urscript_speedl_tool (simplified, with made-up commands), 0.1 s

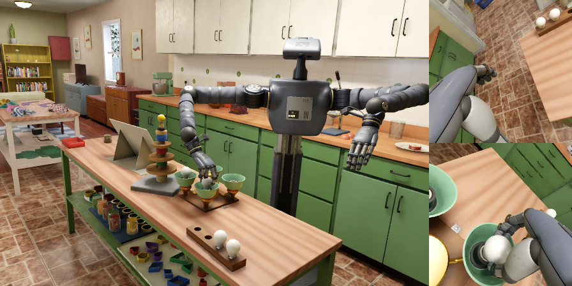R -15 525 1318, 0 100 0, 77 0 -64, 40, tips 13 18 124, 24 73 125, 7 74 125, -10 43 56, -22 42 51. L 524 346 1092, 0 100 0, 63 0 77, 96, tips 15 22 117, 21 -116 118, 4 -117 119, -12 -117 116, -28 -112 97. Base. Camera 663, 1 26 97, 100 -3 0

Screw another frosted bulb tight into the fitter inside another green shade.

right: speedl(in_tool([0.000, 0.000, 0.000, 0.00, 0.00, 0.00]), a=5)
right: rq_move(152)
right: set_thumb([-0.030, -0.071, 0.000])
right: set_index([0.009, 0.031, 0.000])
right: set_middle([-0.002, 0.041, 0.000])
right: set_ring([0.000, 0.000, 0.000])
right: set_little([0.000, 0.000, 0.000])
left: speedl(in_tool([0.000, 0.000, 0.000, 0.00, 0.00, 0.00]), a=5)
left: rq_move(0)
left: set_thumb([0.000, 0.000, 0.000])
left: set_index([0.000, 0.000, 0.000])
left: set_middle([0.000, 0.000, 0.000])
left: set_ring([0.000, 0.000, 0.000])
left: set_little([0.000, 0.000, 0.000])
set_base([0.000, 0.000, 0.00])
